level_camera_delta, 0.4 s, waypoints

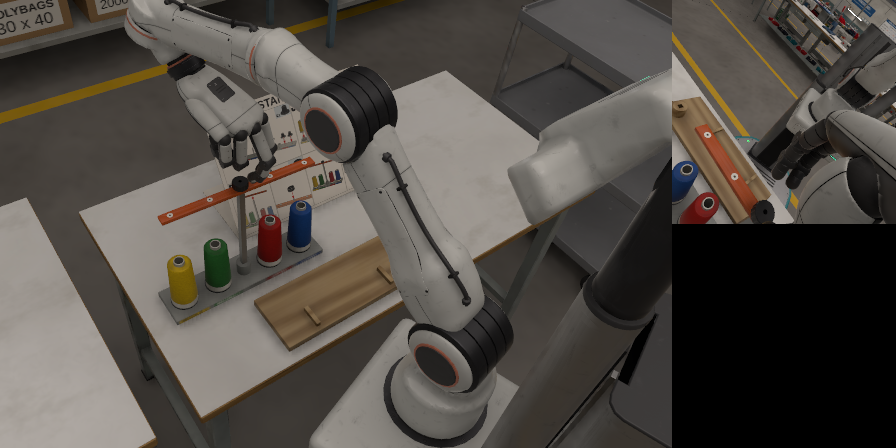R -111 793 854, 4 100 -3, 86 -5 -52, 50, tips 21 30 176, 34 102 178, 9 102 178, -14 57 94, -30 56 84. Base. Camera 1890, 6 74 67, 100 -8 0

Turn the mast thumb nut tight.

R500481499501450500501t500500500m500500500r500500500l500500500 B500500500
